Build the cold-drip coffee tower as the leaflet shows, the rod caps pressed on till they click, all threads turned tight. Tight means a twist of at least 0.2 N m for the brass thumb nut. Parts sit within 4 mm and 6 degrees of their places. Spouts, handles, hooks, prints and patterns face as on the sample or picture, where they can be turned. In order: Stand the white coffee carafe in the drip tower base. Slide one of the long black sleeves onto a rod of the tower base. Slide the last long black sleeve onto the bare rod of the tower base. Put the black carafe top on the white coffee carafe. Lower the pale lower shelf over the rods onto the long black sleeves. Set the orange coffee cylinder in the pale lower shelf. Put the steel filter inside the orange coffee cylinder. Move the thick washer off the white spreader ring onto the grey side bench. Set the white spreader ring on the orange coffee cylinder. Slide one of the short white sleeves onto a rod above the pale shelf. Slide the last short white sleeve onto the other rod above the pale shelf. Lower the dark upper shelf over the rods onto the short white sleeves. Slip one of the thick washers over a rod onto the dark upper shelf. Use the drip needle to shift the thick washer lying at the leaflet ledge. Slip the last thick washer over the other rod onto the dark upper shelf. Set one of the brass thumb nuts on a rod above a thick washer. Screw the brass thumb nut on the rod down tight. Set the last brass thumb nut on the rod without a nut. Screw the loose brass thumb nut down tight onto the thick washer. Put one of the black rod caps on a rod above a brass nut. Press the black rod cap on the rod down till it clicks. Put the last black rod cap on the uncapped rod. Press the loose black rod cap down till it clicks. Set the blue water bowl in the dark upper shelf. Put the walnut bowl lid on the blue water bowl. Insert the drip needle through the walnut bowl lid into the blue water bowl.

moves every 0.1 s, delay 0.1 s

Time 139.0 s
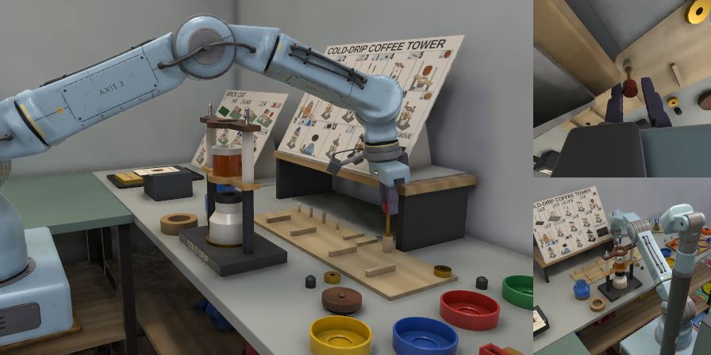C512 R559566473515599503510501401025e475494453

R500500500500500501485
hold
R501500500500500500500
hold
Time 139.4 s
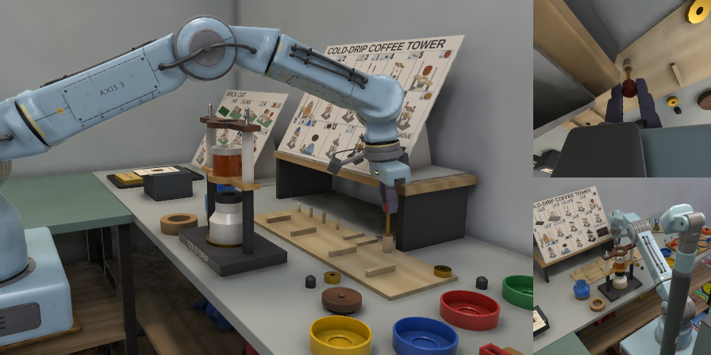C512 R559566473514599503510501401017e475495453

R500500500
hold
R500497500
R500491500
R500481499
